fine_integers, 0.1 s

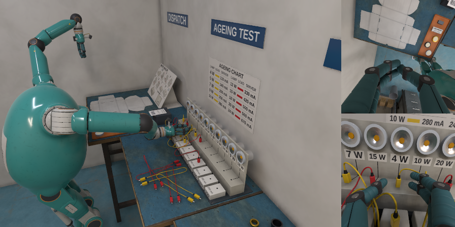R 700 -192 92, 97 -23 -5, -22 -96 14, 47, tips 0 -32 145, 12 34 147, -12 30 147. L 330 511 466, 0 0 -100, 0 -100 0, 0, tips 0 6 145, 12 -3 146, -12 -3 146. Base. Camera -40 -1202 824, 47 76 -45, 84 -54 -3
69990,-19184,9205,21025,-912,19709,4682,0,-3199,14546,1152,3384,14723,-1151,3004,14691,33014,51133,46635,31413,23,12,0,0,577,14475,1152,-300,14644,-1151,-300,14644,0,0,0

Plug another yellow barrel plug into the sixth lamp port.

68381,-18765,10202,21675,-940,19127,4546,0,-3258,14510,1152,3076,14720,-1151,3079,14712,33008,51108,46673,31417,21,17,49,0,379,14387,1152,-160,14591,-1152,-160,14591,-2,-9,0
